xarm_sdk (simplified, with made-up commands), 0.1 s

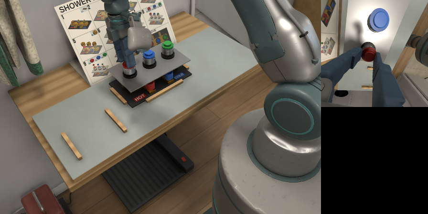R 558 113 149, -17 0 -99, -99 -4 17, 33. Camera -152 469 773, 57 -38 -73, -58 -81 -4
arm.set_servo_cartesian([557.8, 112.5, 148.8, 170.3, 0.1, -87.9])
arm.set_gripper_position(315)

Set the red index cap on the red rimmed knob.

arm.set_servo_cartesian([556.2, 112.6, 164.4, 170.2, 0.0, -87.9])
